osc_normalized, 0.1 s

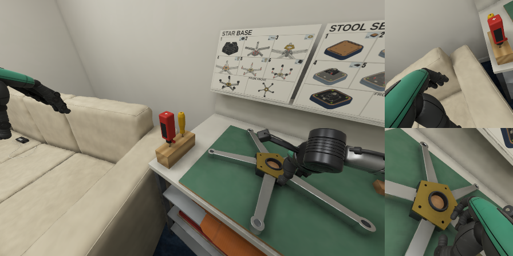R 455 -295 76, -1 0 -100, 76 -65 -1, 20, tips 23 25 108, 16 76 110, 6 43 77, -10 40 67, -22 39 60. L 457 363 285, 0 -1 -100, -98 20 0, 96, tips 15 12 123, 21 -106 124, 4 -106 125, -13 -107 122, -28 -104 102. Base. Head 0 20. Camera 193 0 432, 84 0 -54, 0 -100 0

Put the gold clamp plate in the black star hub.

[0.000, 0.000, 0.000, 0.000, 0.000, 0.000, 0.41, 0.047, 0.124, -0.071, 0.022, 0.122, -0.055, -0.001, 0.271, 0.026, -0.022, 0.241, 0.105, -0.040, 0.136, 0.122, 0.000, 0.000, 0.000, 0.000, 0.000, 0.000, -1.00, 0.000, 0.000, 0.000, 0.000, 0.000, 0.000, 0.000, 0.000, 0.000, 0.000, 0.000, 0.000, 0.000, 0.000, 0.000, 0.000, 0.000, 0.000, 0.000, 0.000]
